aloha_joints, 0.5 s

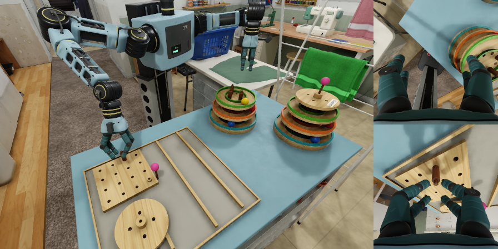R joints 56 130 -87 132 65 -45 -24, 263 -551 79, 27 -29 -92, 74 68 0, 21, tips 18 -19 131, 19 18 131, -19 18 131, -19 -19 131. L joints 95 43 -79 110 -82 102 2, 425 136 223, 0 0 -100, 41 -91 0, 112, tips 19 66 131, 19 -66 131, -19 -66 131, -19 66 131. Torso joints 667. Base. Camera 728 -740 555, -48 61 -63, 80 60 -3
[1.651, 0.748, -1.383, 1.923, -1.431, 1.777, 0.043, 1.00, 0.019, 0.066, 0.131, 0.019, -0.066, 0.131, -0.019, -0.066, 0.131, -0.019, 0.066, 0.131, 0.977, 2.271, -1.527, 2.295, 1.136, -0.778, -0.426, 0.19, 0.018, -0.019, 0.131, 0.019, 0.018, 0.131, -0.019, 0.018, 0.131, -0.019, -0.019, 0.131, 0.667, 0.000, 0.000, 0.000]

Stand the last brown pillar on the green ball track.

[1.651, 0.748, -1.383, 1.923, -1.431, 1.777, 0.043, 1.00, 0.019, 0.066, 0.131, 0.019, -0.066, 0.131, -0.019, -0.066, 0.131, -0.019, 0.066, 0.131, 0.977, 2.271, -1.526, 2.299, 1.134, -0.780, -0.422, 0.10, 0.018, -0.014, 0.131, 0.019, 0.013, 0.131, -0.019, 0.012, 0.131, -0.019, -0.015, 0.131, 0.667, 0.000, 0.000, 0.000]
